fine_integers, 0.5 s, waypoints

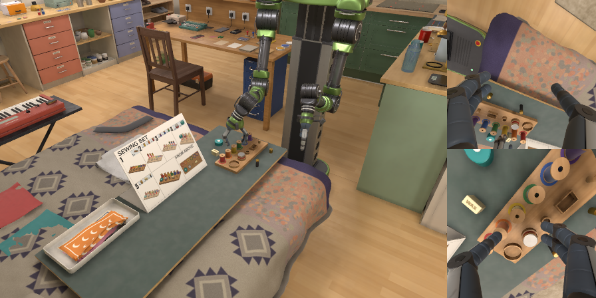R 600 -98 97, -3 3 -100, -72 69 5, 64, tips 0 -41 145, 12 39 146, -12 40 146. L 517 231 177, 1 0 -100, 94 34 1, 100, tips 0 59 146, 12 -58 146, -12 -58 146. Base. Camera 1828 671 1042, -68 -47 -56, -56 83 -1
60045,-9752,9685,12303,-28718,-664,6351,0,-4113,14498,1151,3926,14639,-1152,3971,14636,51717,23060,17724,18010,25632,44,9977,0,5884,14573,1151,-5800,14640,-1151,-5806,14638,0,0,0

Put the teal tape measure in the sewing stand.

54694,-23926,6864,10196,-29616,-694,6402,0,-4143,14499,1151,3967,14642,-1152,4012,14639,51724,23048,17726,18012,25636,52,9989,0,5911,14568,1151,-5827,14709,-1152,-5831,14707,-1,-2,-1
